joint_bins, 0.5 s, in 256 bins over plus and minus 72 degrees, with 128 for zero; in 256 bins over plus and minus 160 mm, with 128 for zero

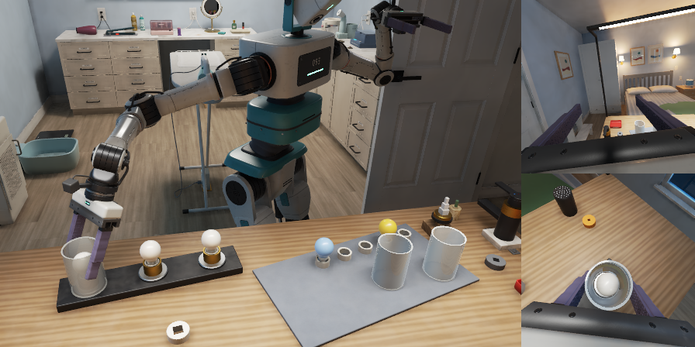R joints 113 135 -105 84 -125 71 45, 40 -831 92, -1 -45 -89, -100 2 0, 80. L joints 43 55 14 143 -104 74 30, 424 203 536, 84 -53 -7, -53 -85 3, 128. Torso joints 388. Base. Camera 800 -1173 735, -52 71 -48, 80 60 2

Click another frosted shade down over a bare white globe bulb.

128 128 128 128 128 128 128 199 128 128 128 128 128 128 128 255 128 128 128 128
